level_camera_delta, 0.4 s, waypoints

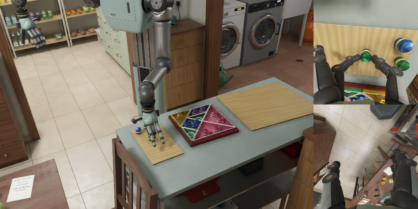R -735 564 1583, 0 100 0, 87 0 -49, 126, tips 0 -75 145, 23 74 147, 0 74 147, -23 74 147. L -83 954 1205, 2 100 -4, -41 5 91, 25, tips 0 23 145, 23 -98 133, 0 -20 146, -23 -98 133. Base. Camera 1817, -3 54 84, 100 6 0

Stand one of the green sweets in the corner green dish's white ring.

R500500500500500500500m500500500r500500500 L529456502500500500485t500495499i500506505m500506499r500508505 B500500500
